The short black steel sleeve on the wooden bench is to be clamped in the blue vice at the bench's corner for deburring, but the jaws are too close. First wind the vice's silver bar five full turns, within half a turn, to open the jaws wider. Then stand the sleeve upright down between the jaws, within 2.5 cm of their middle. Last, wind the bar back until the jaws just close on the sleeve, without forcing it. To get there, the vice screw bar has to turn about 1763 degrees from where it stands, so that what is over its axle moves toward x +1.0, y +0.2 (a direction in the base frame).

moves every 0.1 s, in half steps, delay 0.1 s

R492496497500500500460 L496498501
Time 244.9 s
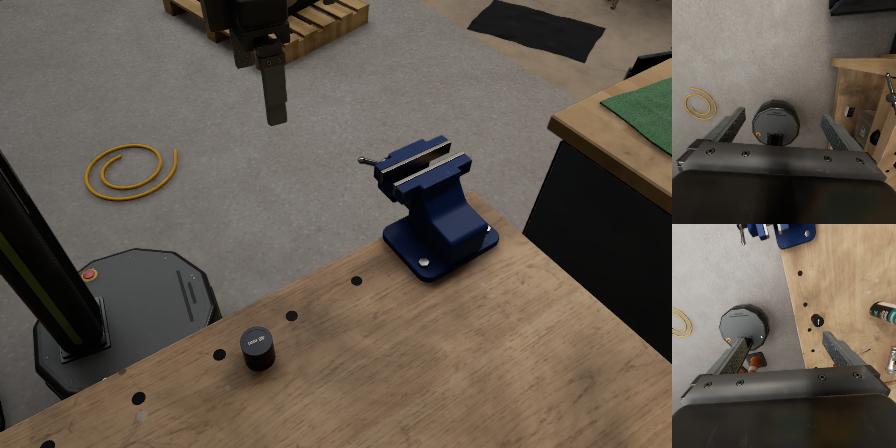C548 R482588379500600500540500408110e429517330 L494616505500600500540500408110e423583508

R496504501500504496460e501548488 L496498503
R502514512503510492460e507598479 L495500507
R509526521506516487500e512620487 L495500511
R514536530506522483460 L492500519
R518542536505526478460 L491502527
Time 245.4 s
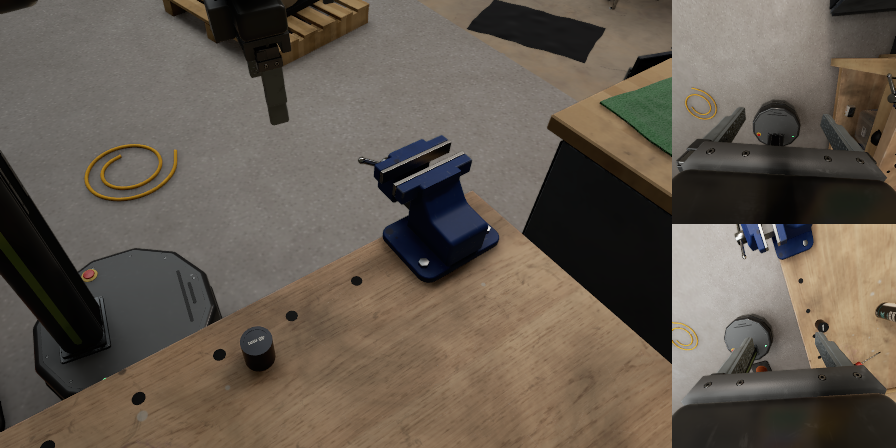C548 R484593382507600503531500405081e430532327 L494616507500600500540500408110e423584509

R519544539505526476460 L490504531
R521540539505526478460 L489504537
R521540539503528478460 L487504539
R521540539501528478469 L487504541
R520540537501526478500 L489504543
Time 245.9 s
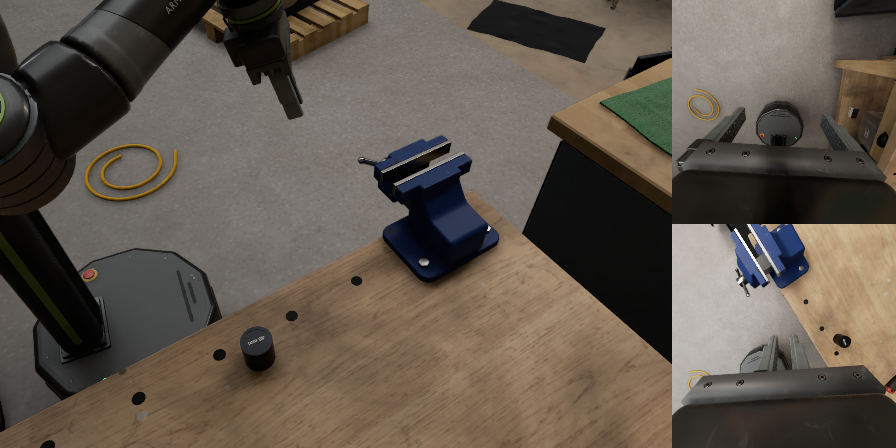C548 R492606394530595501503500400002e434576337 L491618517500600500540500408110e421586515

R520540537499526478500 L489506543
R519538539497528477500 L486506545
R517536540497528477500 L487504543
R515536538497528479500 L489504543
R516536536495528479500 L489504539
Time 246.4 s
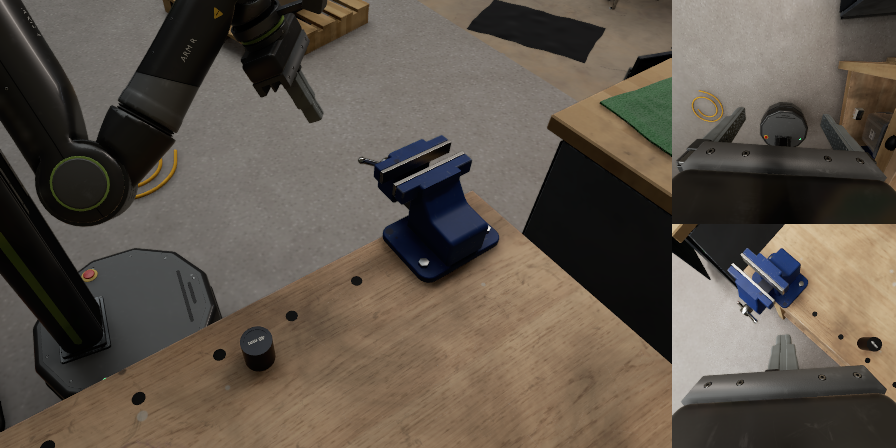C548 R497616404546588490479500402000e432604359 L489620528500600500540500408110e420588521

R516538536493528479500 L490504535
R515536538493528479500 L490502529
R515534538490528481500 L491502525
R513534538488528482500 L494502519
R511534538488528482500 L494500513
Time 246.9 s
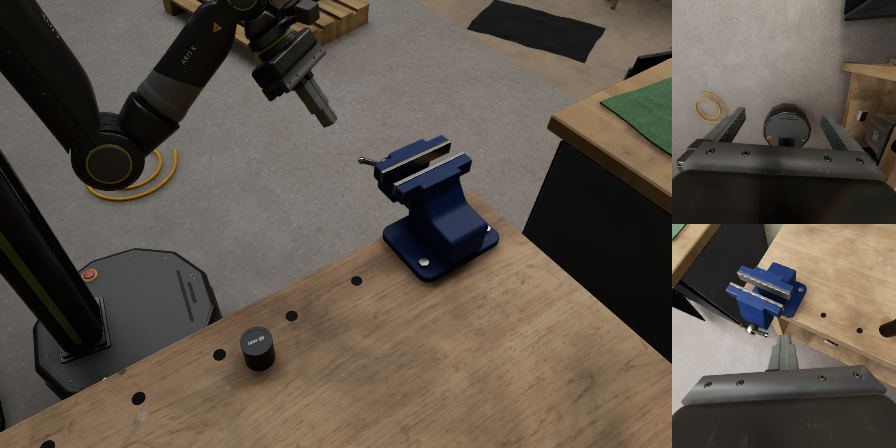C548 R502627414556578471453500412000e420623394 L488621537500600500540500408110e418589527

R511534538488528482500 L495498505
R509532539488528482500
R509530539488526484500
R507530537488526486500
R506524531489522489500
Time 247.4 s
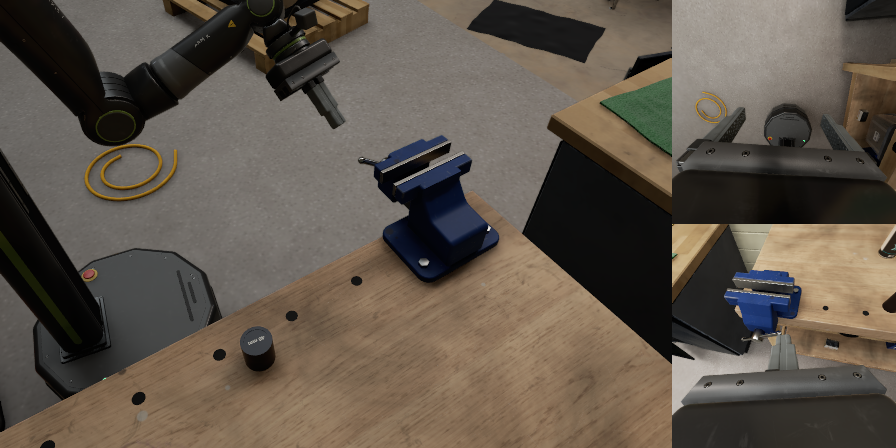C548 R505636425555565447431500428000e413625421 L487621538500600500540500408110e418589528

R501516522491516491500
R499506510 L496498500
R498500504498502498500
R498498500
hold
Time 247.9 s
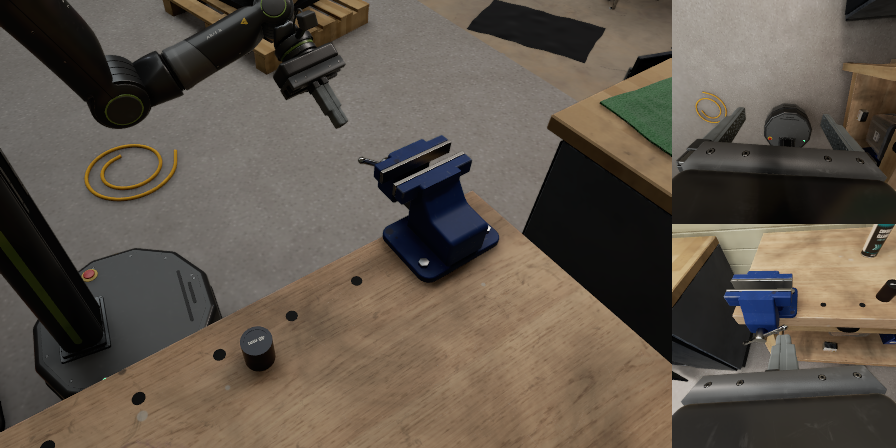C548 R506640430553558438424500435000e414623429 L487621538500600500540500408110e418589528

hold
hold
hold
R496498498 L494496499
hold
R496498500
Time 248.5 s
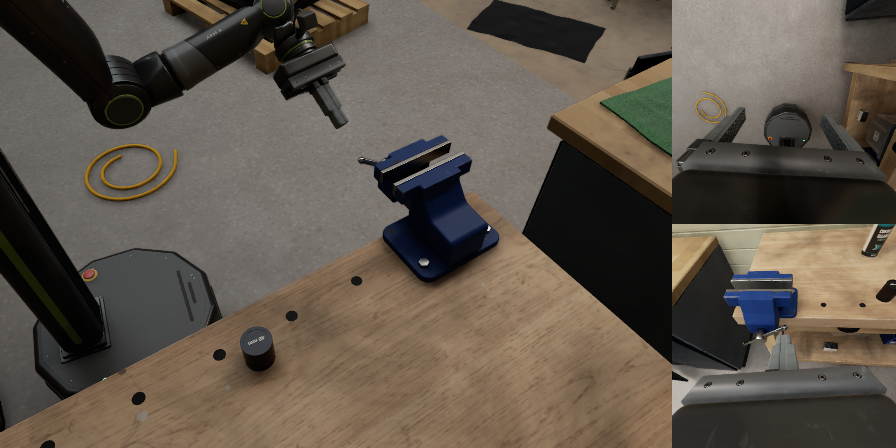C548 R506640429553558438424500435000e414623429 L487621538500600500540500408110e418589528

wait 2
L498500500
R498508500e508510499 L496510500e504506502
R498524500e508526499 L496524500e504522502
R498538500e508538499 L496538500e504534502
R498548500e506540499 L498548500e502538502
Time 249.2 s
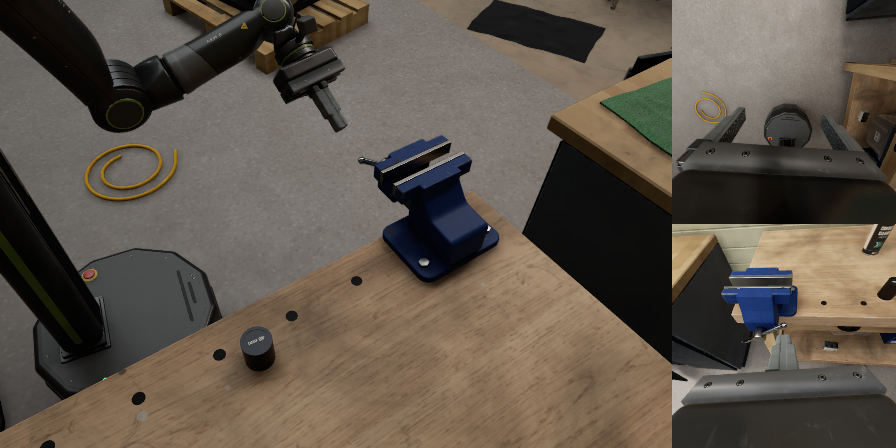C548 R506643429553558438424500435000e413626429 L487624538500600500540500408110e418592528

R498548500e506540499 L498548500e502538502
R496542500e506540499 L496542500e502536502
R496538500e506538499 L496538500e504534502
R496536500e508538499 L496536500e504534502
R498528500e510538501 L498528500e506532503
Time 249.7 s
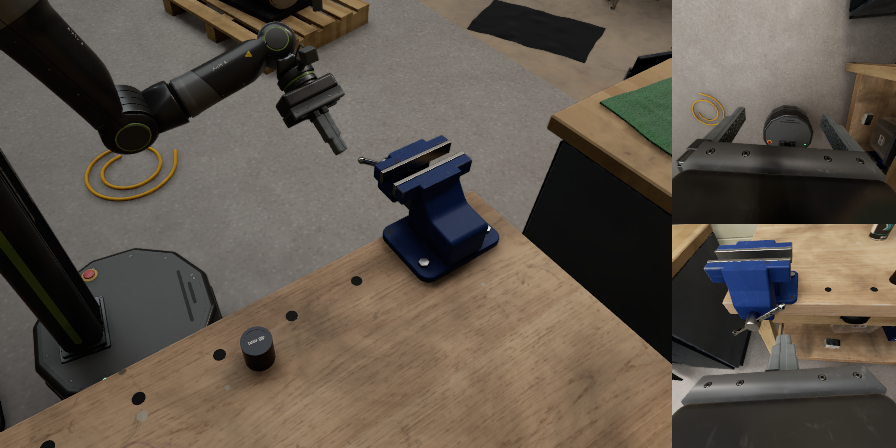C548 R506657429553558438424500435000e413640429 L487638538500600500540500408110e418607528

R498512500e510524501 L498512500e506518503
hold
hold
hold
hold
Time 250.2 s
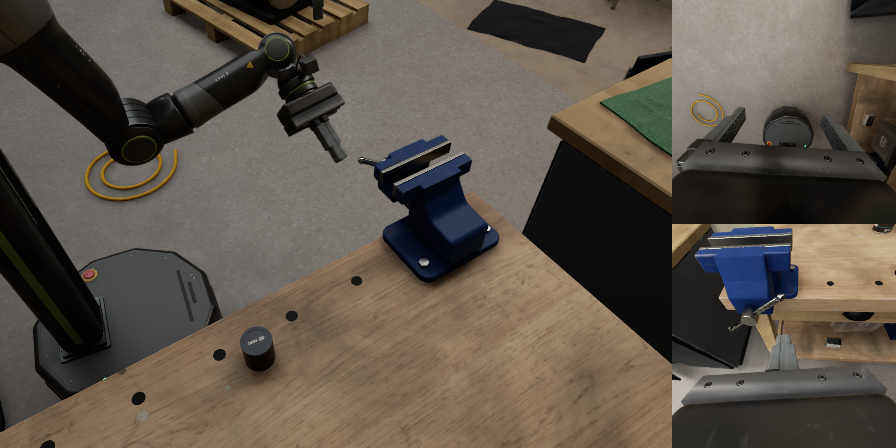C548 R506659429553558438424500435000e413643429 L487641538500600500540500408110e418609528

R512508483
R527518465
R534522454502500500500
R536518452
R529498463
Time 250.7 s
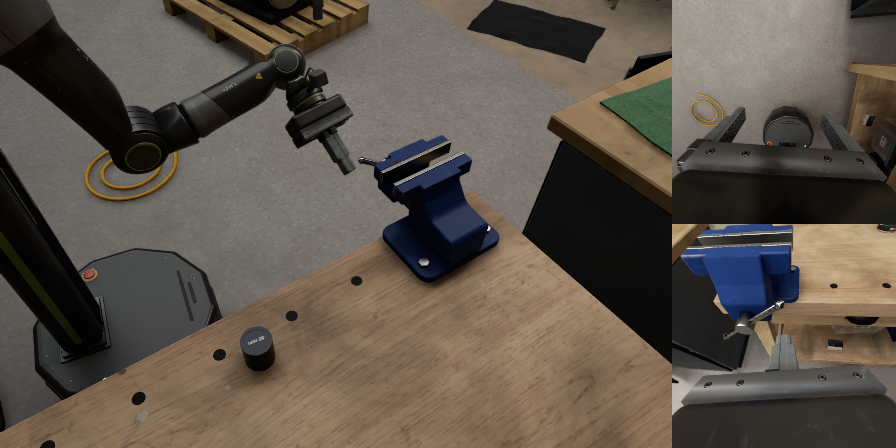C548 R511663423553559438424500435000e418643423 L487641538500600500540500408110e418609528

R521474480
R514456498
R515446510
R530440522
R546436532 L496498500
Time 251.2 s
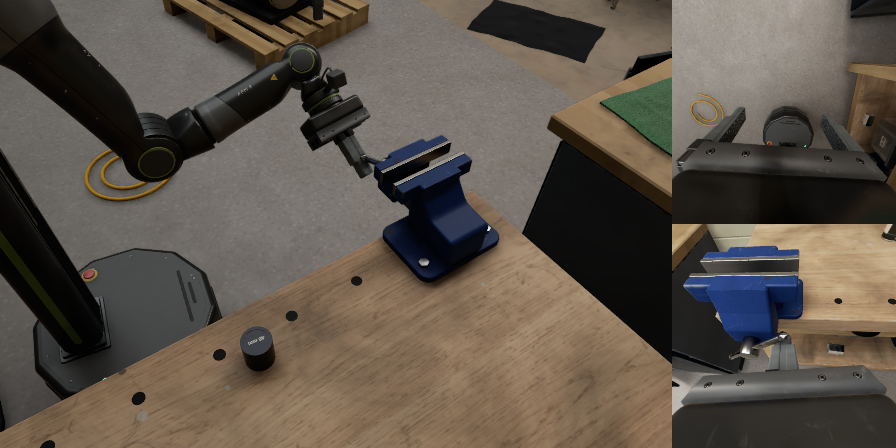C548 R519655419552560439424500435000e429640419 L487641538500600500540500408110e418609528

R558454539
R563480544
R565504546
R563528546
R550550538 L498500502
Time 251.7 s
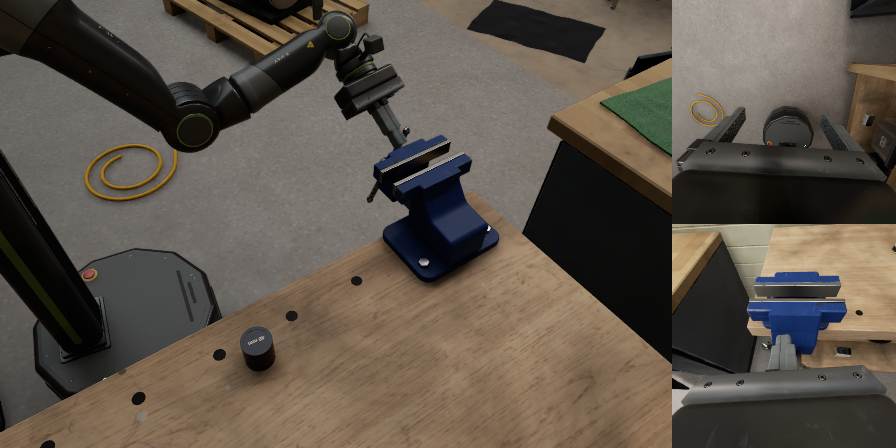C548 R535650429552559438423500436000e445628428 L487641537500600500540500408110e418609528

R531564530
R508568517502500500500
R493560507
R488540502
hold
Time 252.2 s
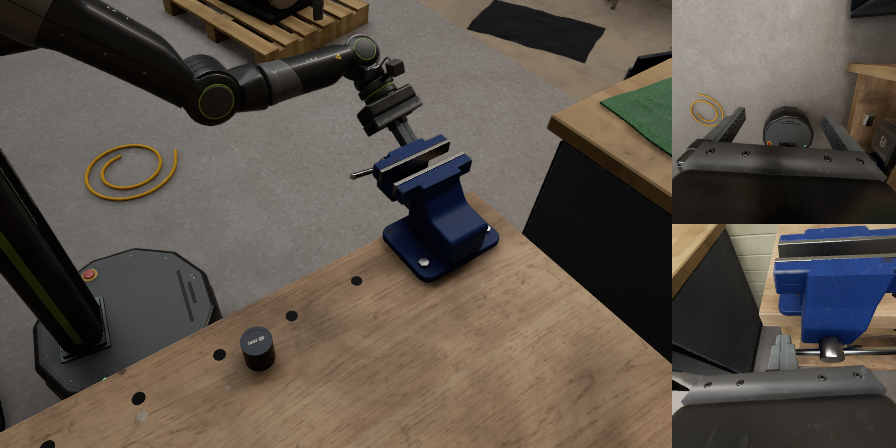C548 R542665433552558438423500436000e449623431 L487641538500600500540500408110e418610528

hold
L496498501
R488506501
R478530497
R463558489500498502500
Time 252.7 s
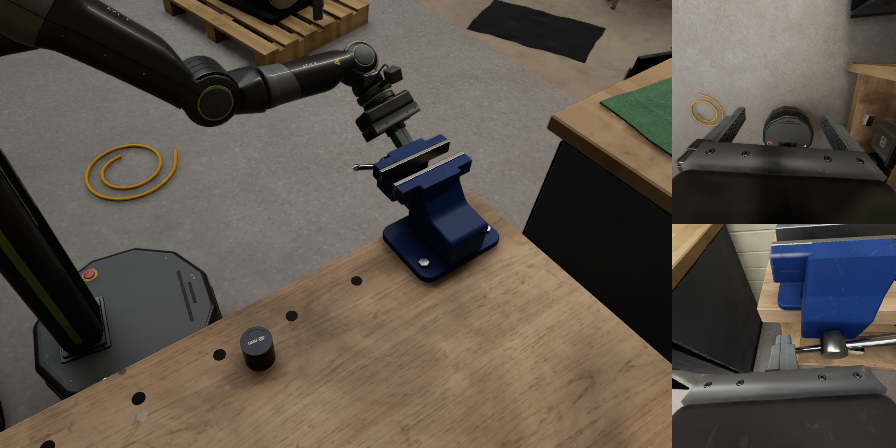C548 R541666434552559438424501436000e449624431 L487641538500600500540500408110e418610528

R440572476
R426566465
R415538455
R410498446502502502500 L498498500
R410464446
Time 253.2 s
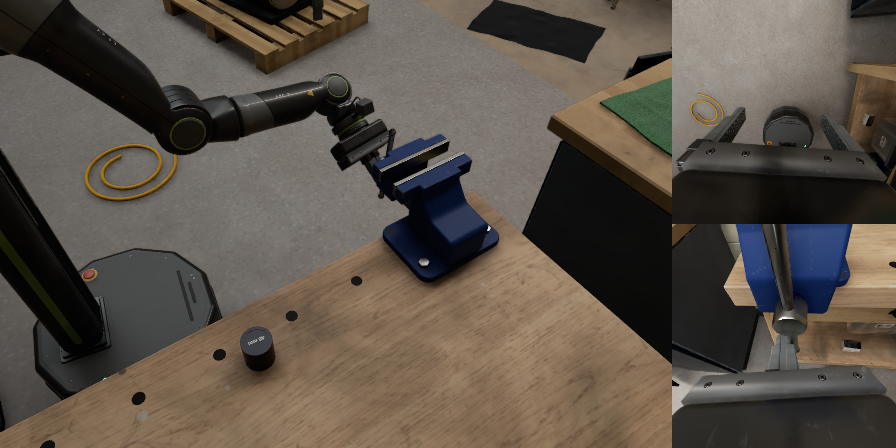C548 R528679427554559439425501434000e434636425 L487641538500600500540500408110e418610528

R425434454 L492496497
R454410468 L494496497
R486400486
R519402506
R547412526
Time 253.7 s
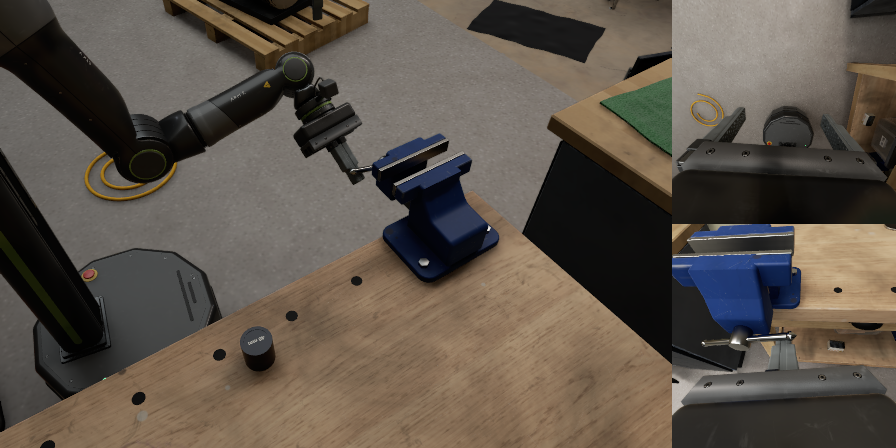C548 R514661420552560440424500435000e421643419 L487641538500600500540500408110e418609528

R569436541 L496498500
R580468550
R580508552
R578538552
R557572543
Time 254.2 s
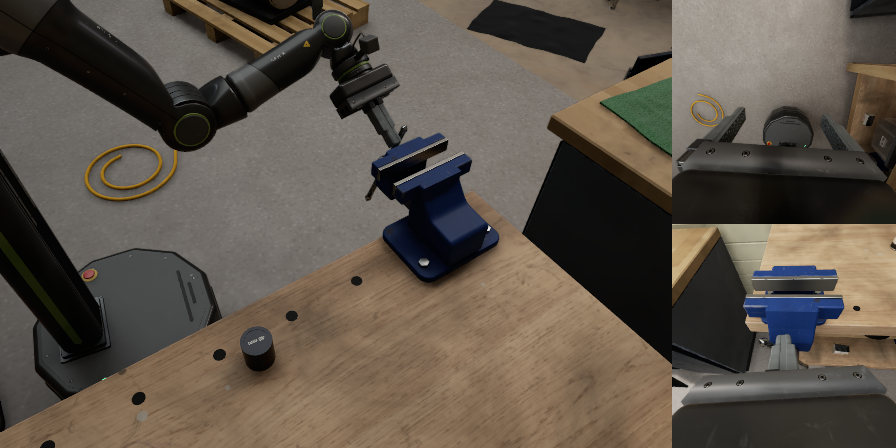C548 R532650430551560438423499436000e442631427 L487641537500600500540500408110e418609528

R529594530
R493600509
R463598489
R434584468 L496498498
R413560453
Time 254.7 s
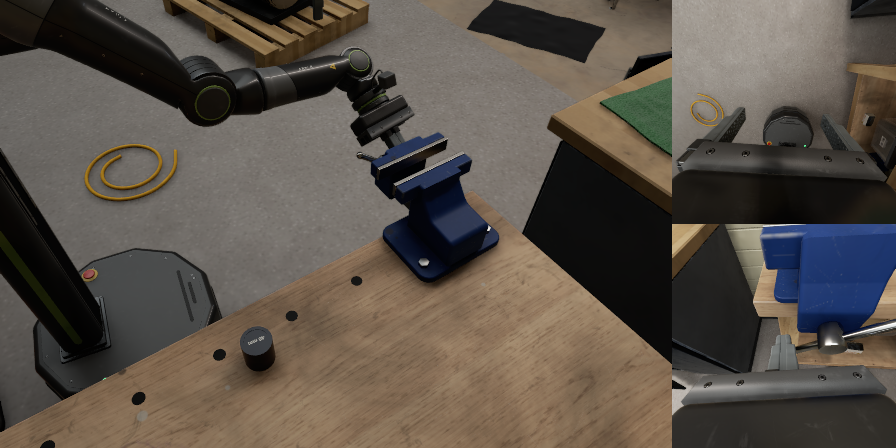C548 R536674433552558438424500435000e443629430 L487641538500600500540500408110e418609528

R406522448
R406486444
R414452447
R433424455
R467406474
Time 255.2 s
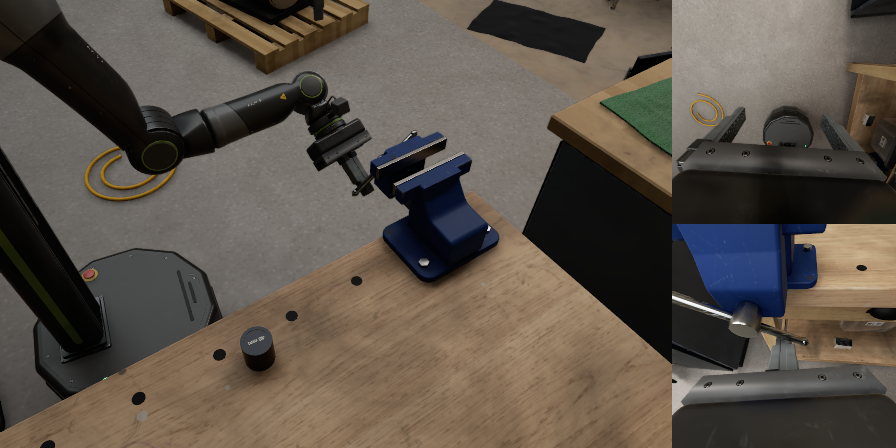C548 R515671422553560440424501434000e420643420 L487641538500600500540500408110e418610528

R499400494
R532406516
R556420535 L496498503
R575450548 L496498501
R582484553
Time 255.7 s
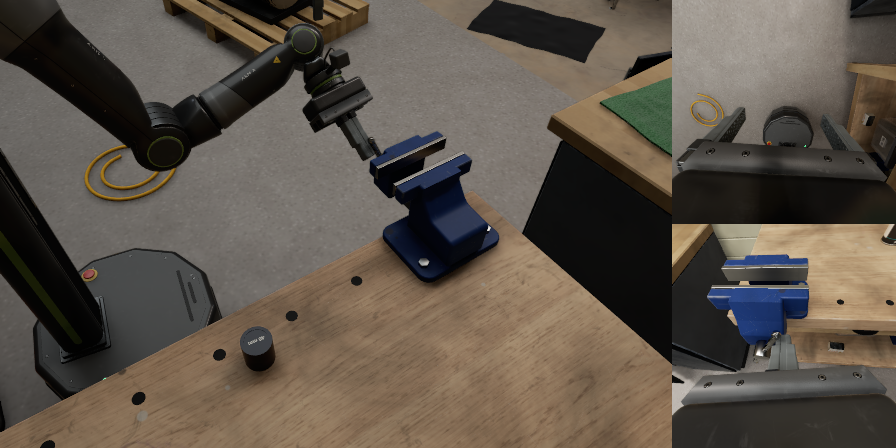C548 R522649426552560439424500435000e435635425 L487641538500600500540500408110e418609528

R576524552 L498500500
R570556551 L500502502
R544584538
R514598520 L498500504
R478600497
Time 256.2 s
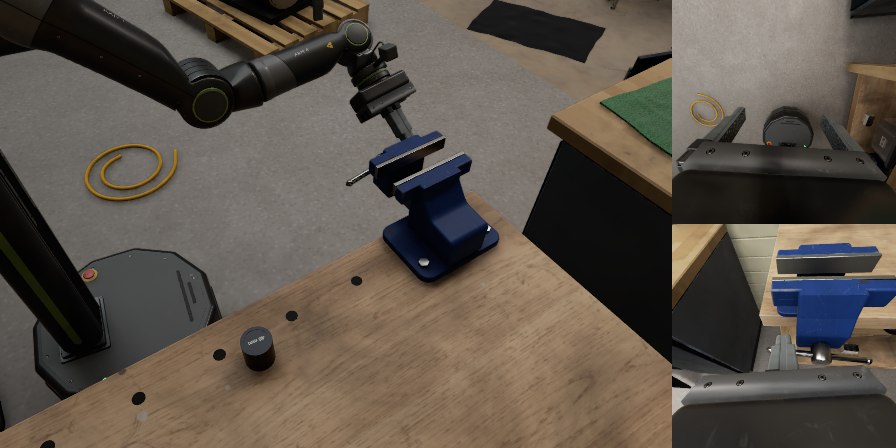C548 R540662436552558437423499436000e448623433 L487641538500600500540500408110e418609528

R448594479
R422576460 L497498496
R407548450
R404506444
R404472444 L496496500
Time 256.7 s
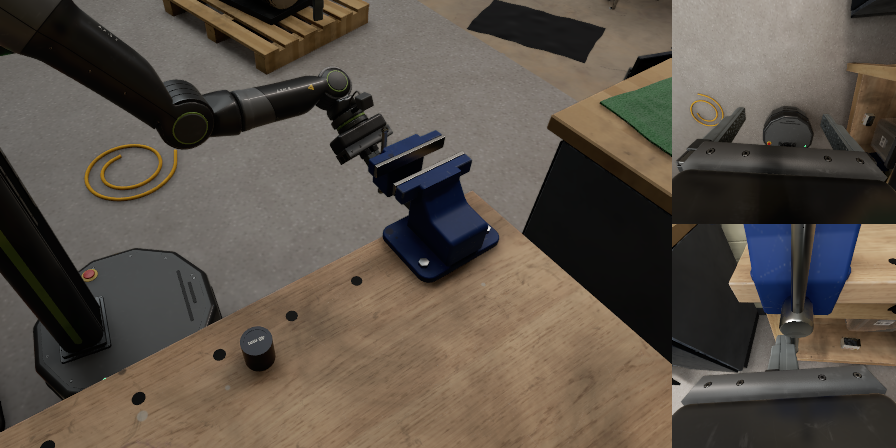C548 R528678430553559439424501435000e435635427 L487642538500600500540500408110e418610528

R420440450
R446414463
R480404483
R512402503
R543412524
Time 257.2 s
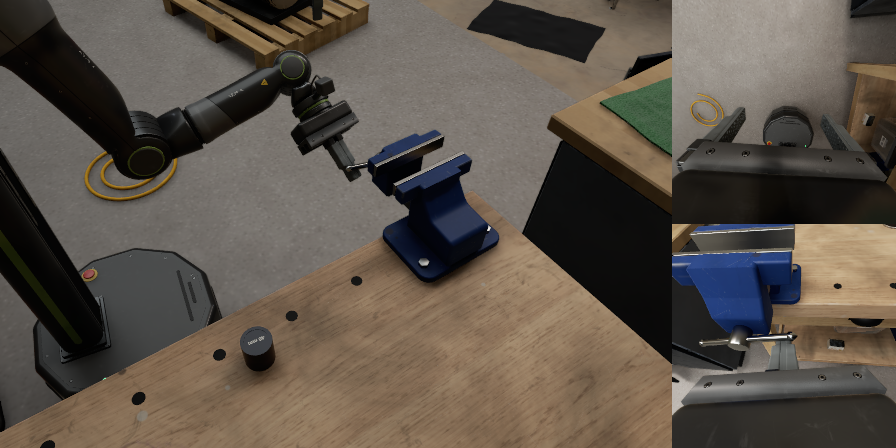C548 R513659422552560440424500435000e423642422 L487641538500600500540500408110e418609528

R566432540
R576466550
R580502554
R574538552 L498500500
R561568546 L500502502
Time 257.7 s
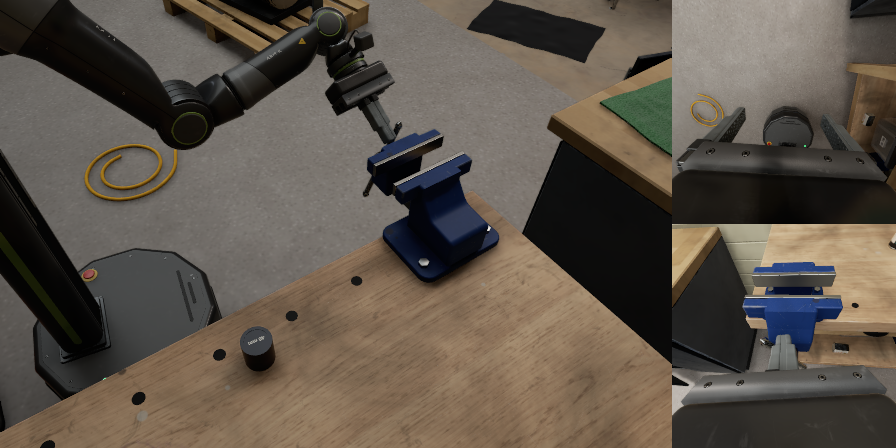C548 R530650432551559438423499436000e440631429 L487641538500600500540500408110e418609528

R531592530
R497602512
R461600489
R435590472
R415564457
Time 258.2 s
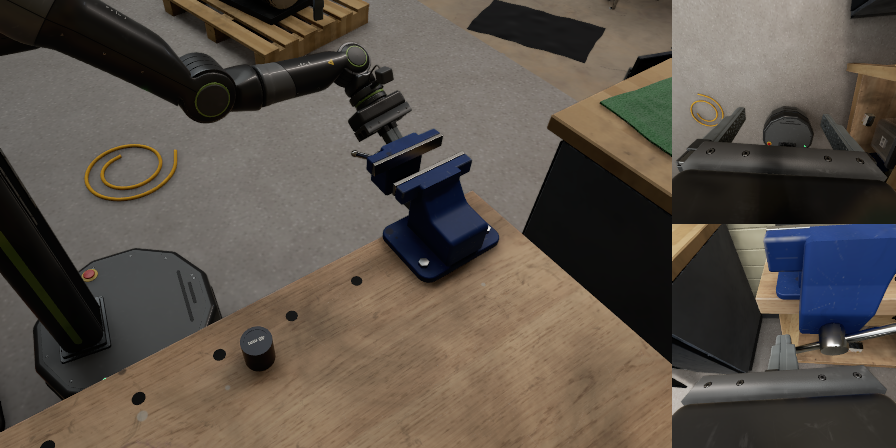C548 R537671437552558438423500436000e446625433 L487641538500600500540500408110e418609528

R404530446
R404490444 L496496500
R408460446
R433426455
R460408469
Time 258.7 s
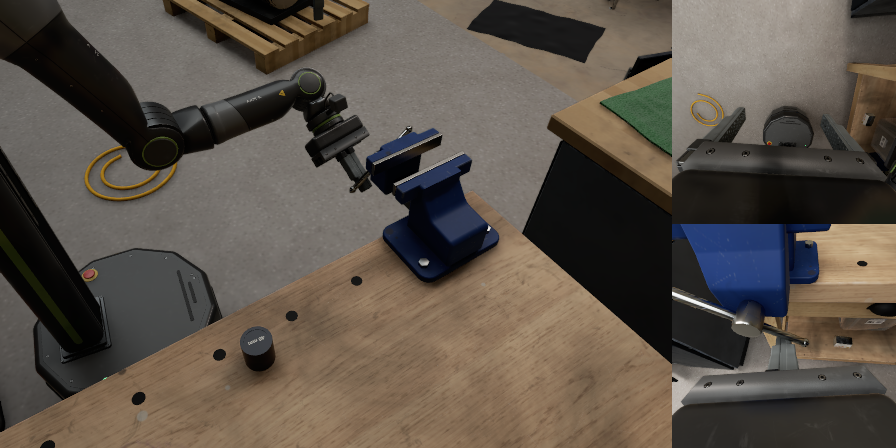C548 R516674426553560440424501435000e422642423 L487641538500600500540500408110e418610528

R493402491 L498498498
R523404511
R552420533
R571446545
R578482552
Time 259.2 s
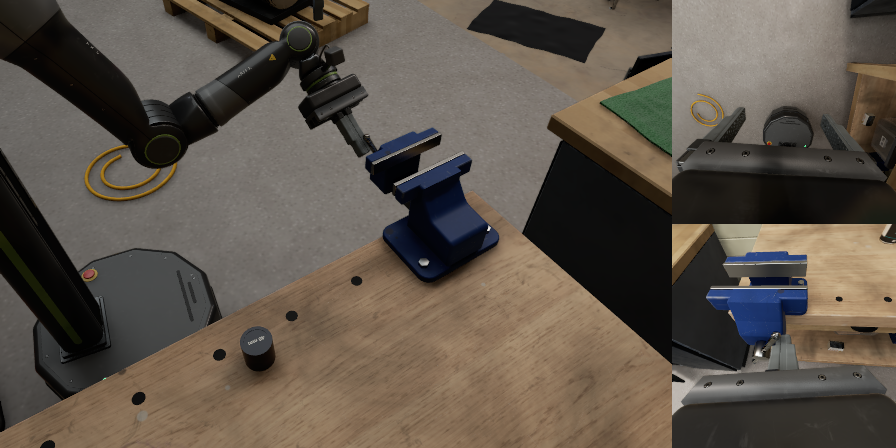C548 R518651427552560439424500435000e428639425 L487641538500600500540500408110e418609528

R578518554 L496500500
R570552551 L498502502
R549580540
R515596522
R484602502
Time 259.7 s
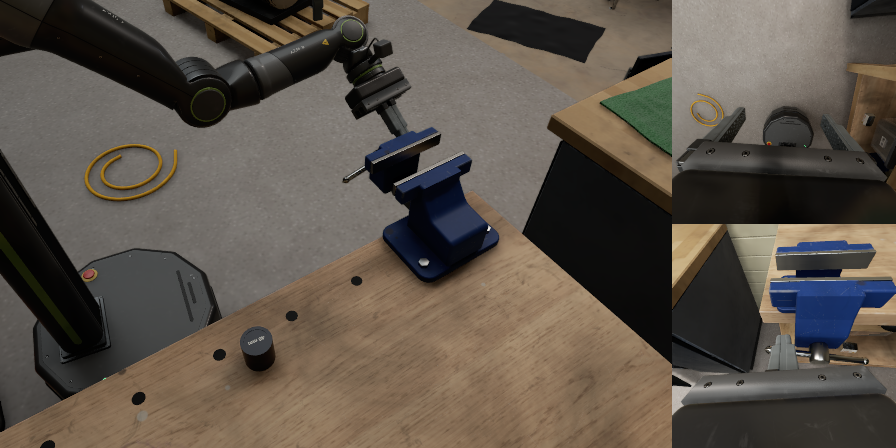C548 R538661439552559438423499436000e447623435 L487641538500600500540500408110e418609528

R450596480
R426580463
R409550450
R404516446
R413484451 L496496500
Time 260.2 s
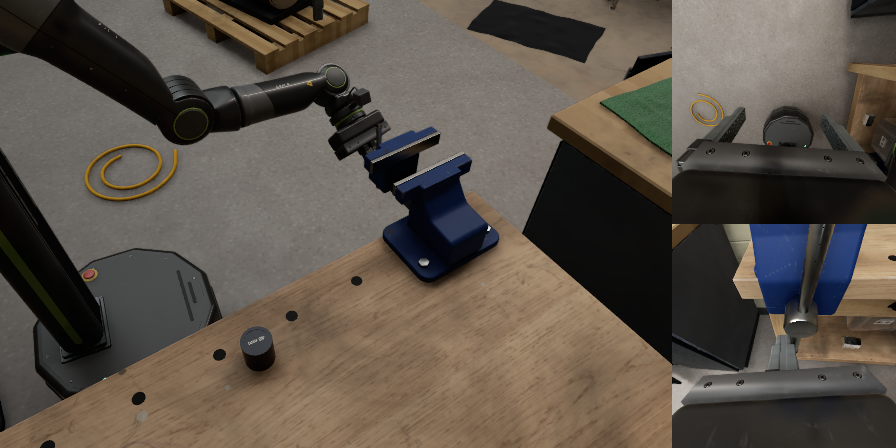C548 R525678432553559439424501434000e429638427 L487642538499600500540500408110e418610528

R431464457 L494494497
R454454468
R470458478
R485476488
R495492495 L498500502
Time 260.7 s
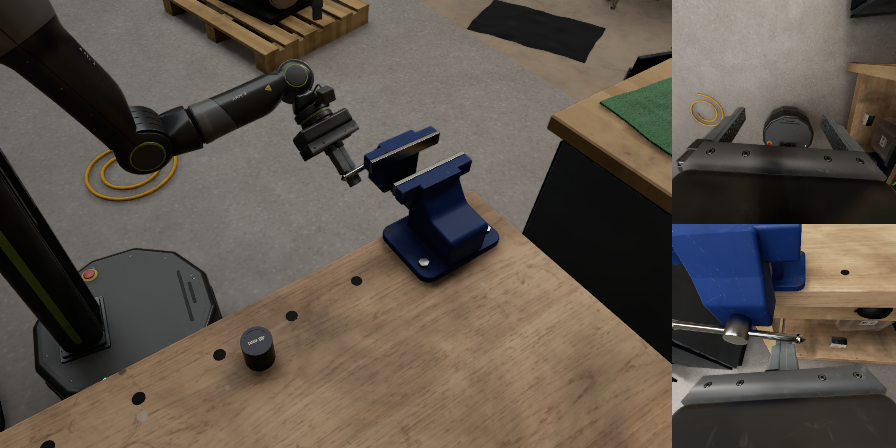C548 R512669425552559439424500435000e419643423 L487641538500600500540500408110e418610528

hold
R496500498
R494496501500500500540 L498498500
R480480518500500500540
R464462534500500500540
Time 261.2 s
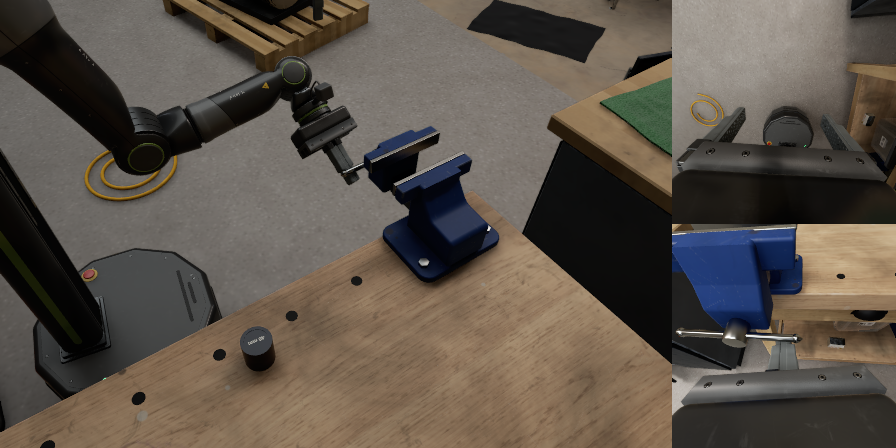C548 R511668425552559439424500435000e419643423 L487641538500600500540500408110e418609528

R454456529502498502540 L494498499
R453460508504496502540
R453470470505494507540
R454478436509492509540
R452480419511490511534
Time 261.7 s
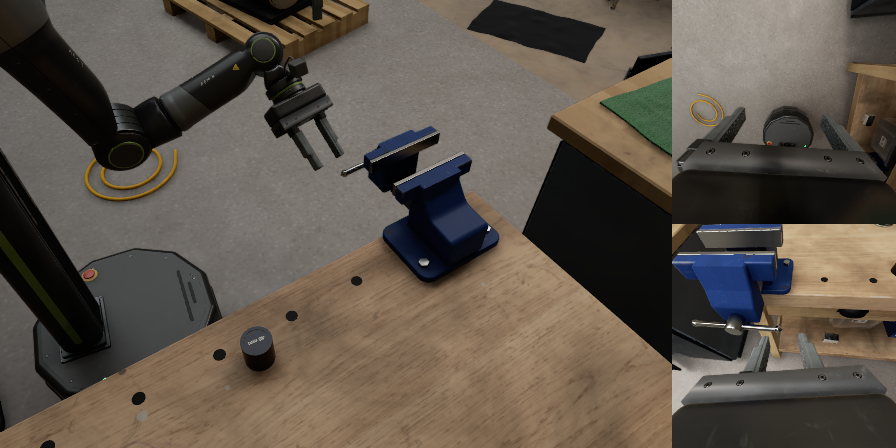C548 R498658423552565444427500431055e407646424 L487641538500600500540500408110e418609528

R448480413513490512500 L498498498
R451482409513492512500
R455486408511496511500
R460488404509500511500
R464490403511504511500
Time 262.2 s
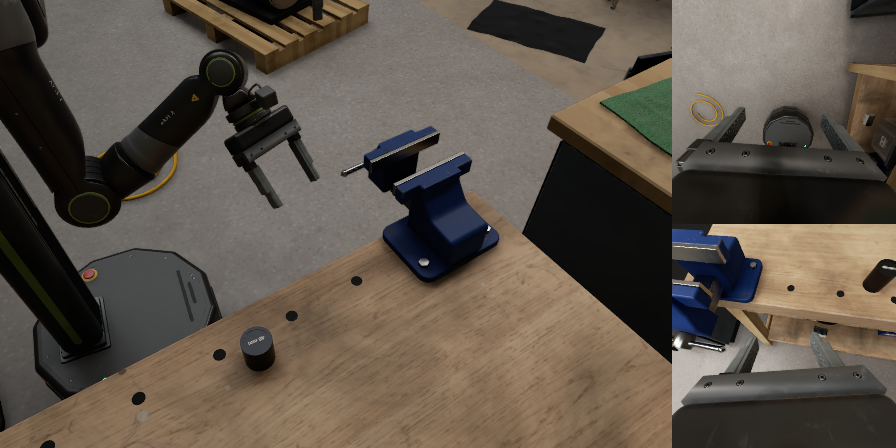C548 R486654401549575455432500427075e403648398 L487641538500600500540500408110e418609528

R468494401511508511500
R468496397511510511500
R470496398511512511500
R472496400511514511500
R474498400511514509500
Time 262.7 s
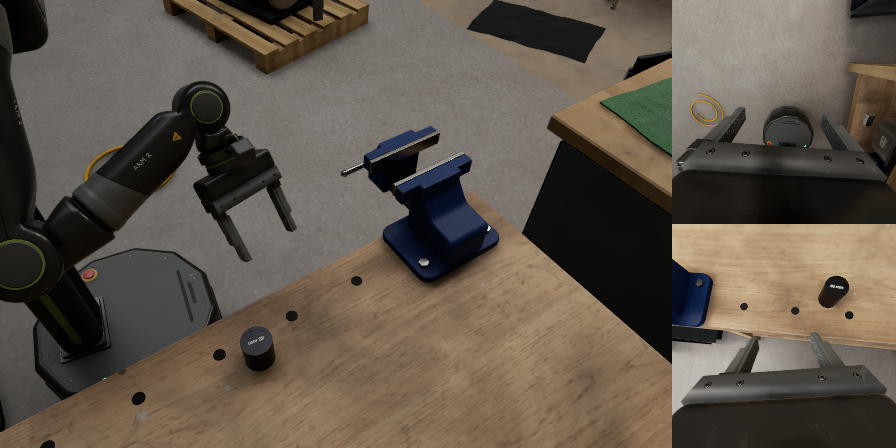C548 R478653372537584459426500433075e406628349 L487641537500600500540500408110e418609528

R474498400511516509500
R478498405509516507500
R480496415509516507500
R486496436507512505500
R491496459504506502500
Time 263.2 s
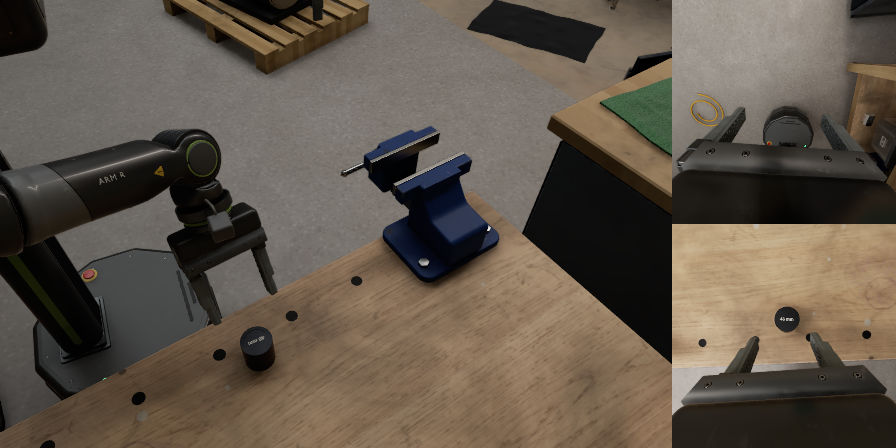C548 R472653346524590463417499445075e408580321 L487641538500600500540500408110e418609528

R494496481502502502500
hold
hold
R496496500500500498500
hold
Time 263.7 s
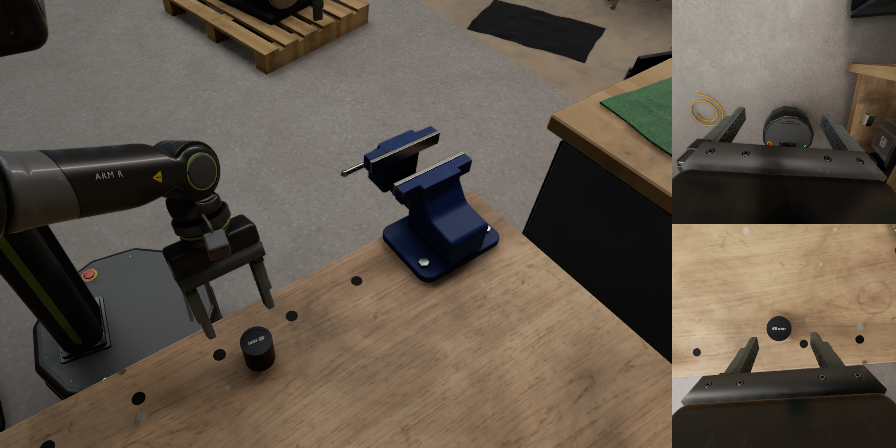C548 R471653343523591464416500446075e411567320 L487641538500600500540500408110e418609528

R502508496
R509528491
R514544486
R518552482
R516550484
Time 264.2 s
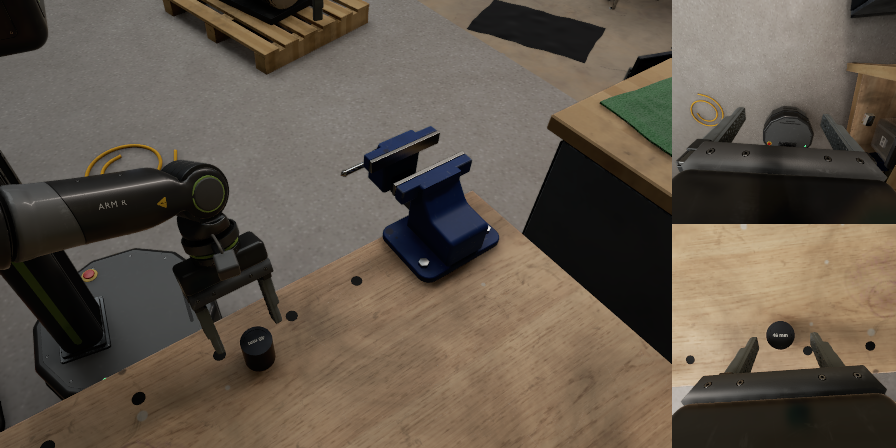C548 R475662339523591464416500446075e405585321 L487641538500600500540500408110e418609528

R509538489
R505522493
R500508496
hold
hold
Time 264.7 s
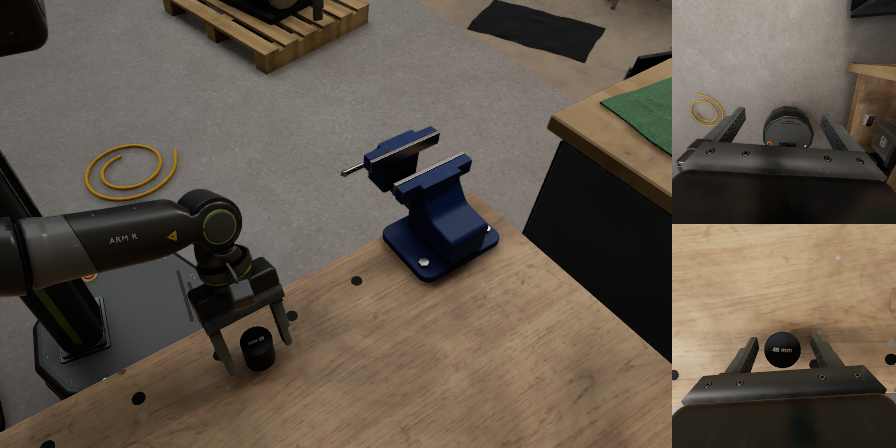C548 R477668337523590464416500446075e403594324 L487641538500600500540500408110e418609528

hold
hold
R498496502
hold
R498496502
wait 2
R496496501500502500460
R496496501500502500460
R498498500500500498460
R498498500500500498460
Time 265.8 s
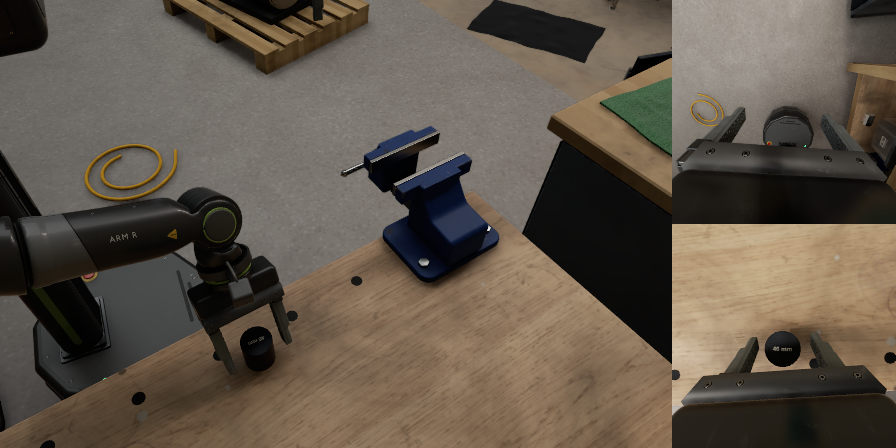C548 R477668338523591464415500447072e403593324 L487641538500600500540500408110e418609528

R496498500500500500473
hold
R498494502
R498480502
R500462502
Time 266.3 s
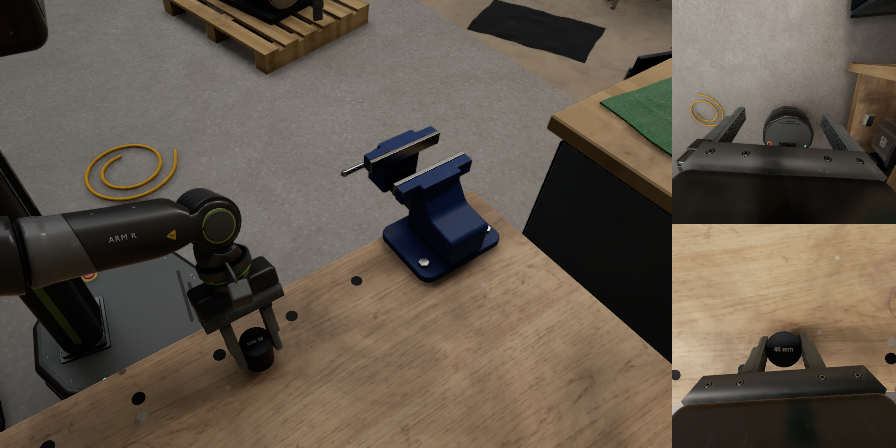C548 R477668337523590464415500447043e403593324 L487641538500600500540500408110e418609528

R509446509
R524436521
R548440536498498500500
R567452547498498498500
R576458552498500498500
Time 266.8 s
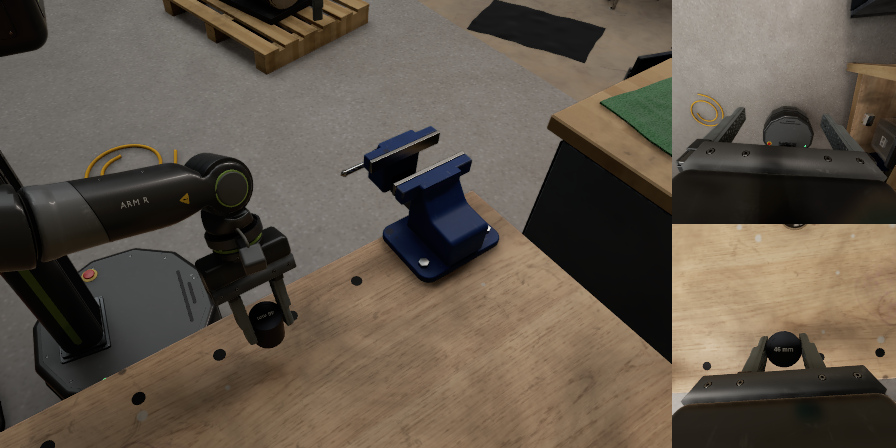C548 R483655342523590464416500446043e412584323 L487641538500600500540500408110e418609528

R576460552496500498500
R574460554496498498500
R574458554
R574456554498498498500
R574458554
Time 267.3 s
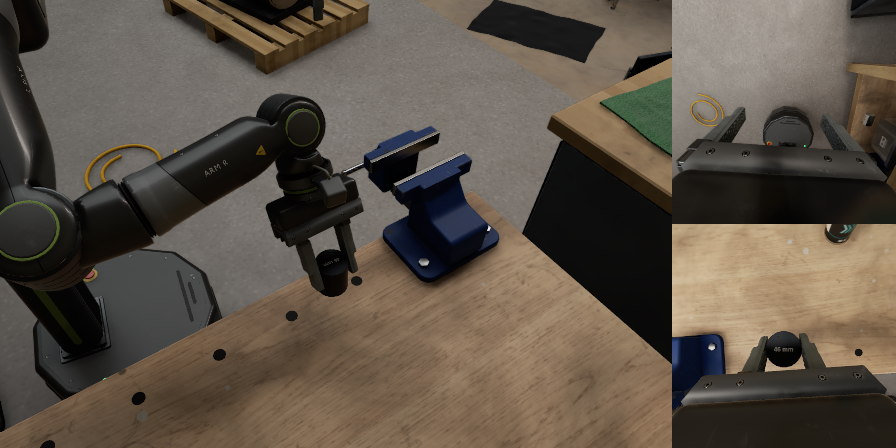C548 R505645356524589462416500446043e429604339 L487641538500600500540500408110e418609528

R573458558499498496500
R573460559
R569462563498500498500
R564464568
R559466576
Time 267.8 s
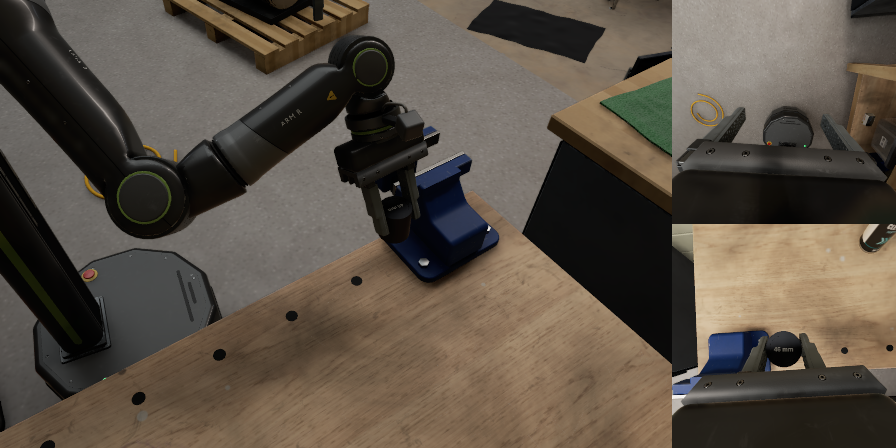C548 R527635371526589462417500445043e450611363 L487641538500600500540500408110e418610528

R550472583
R537480589
R523488594502502500500
R503500593504504502500
R485508585506504503500
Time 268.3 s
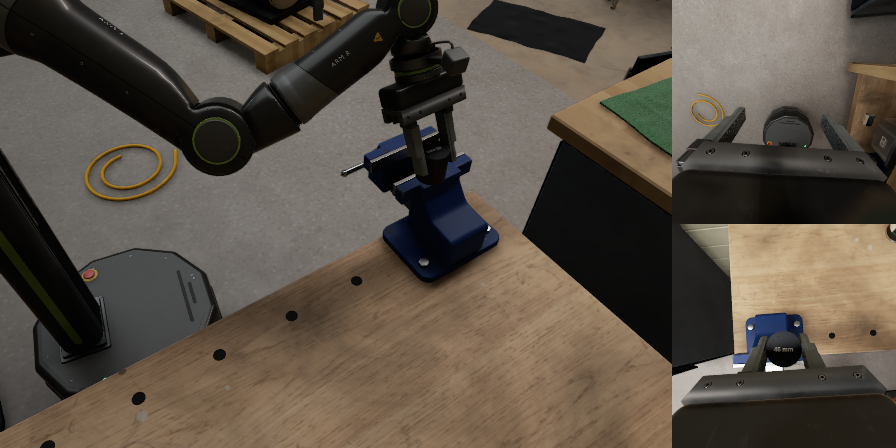C548 R540629397525589462416500446043e465610394 L487641538500600500540500408110e418610528

R482508562
R485504538504500500500
R490500519
R493498505
hold
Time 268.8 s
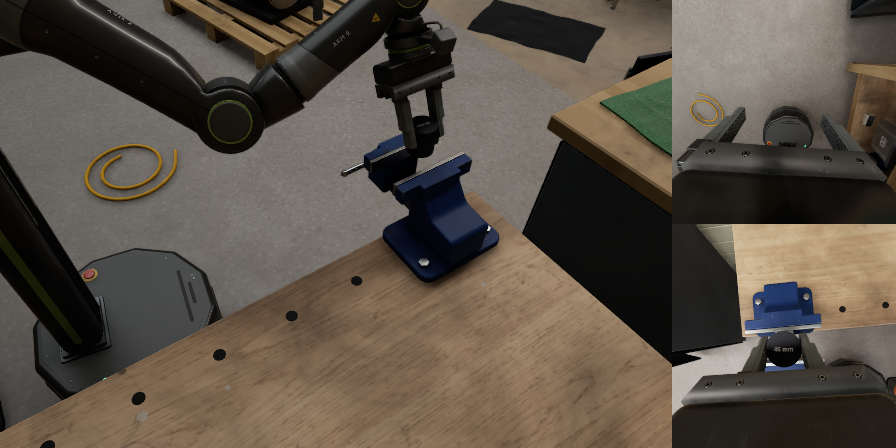C548 R538632410523591464415500447043e464612401 L487641538500600500540500408110e418610528

R496496501
hold
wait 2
R496496503
hold
hold
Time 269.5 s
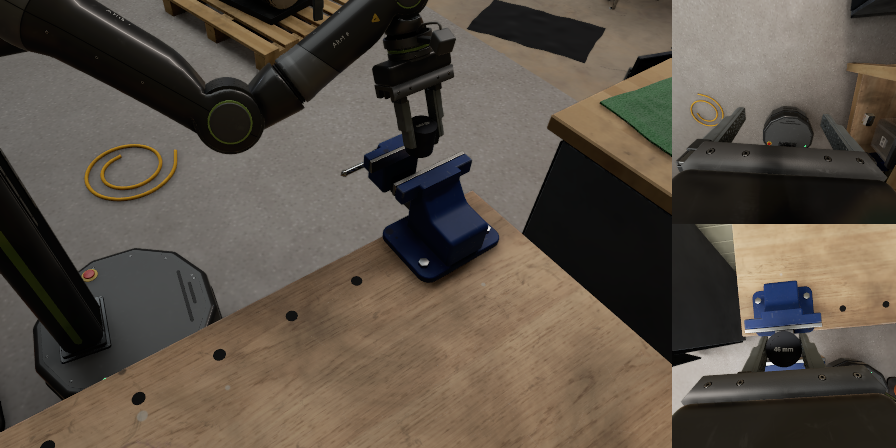C548 R538632410523591465415500447043e464612401 L487641538500600500540500408110e418610528

hold
R496510501498500500500
R498526502
R498540502
R498546502
R496550501
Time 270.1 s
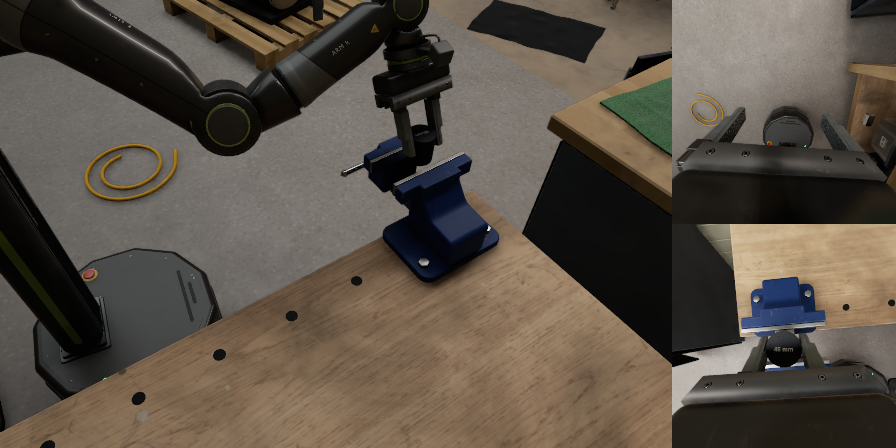C548 R538638410523590464415500447043e463614402 L487641538500600500540500408110e418610528

R494546501
R494536501
R496526501
R496518501
R496510501
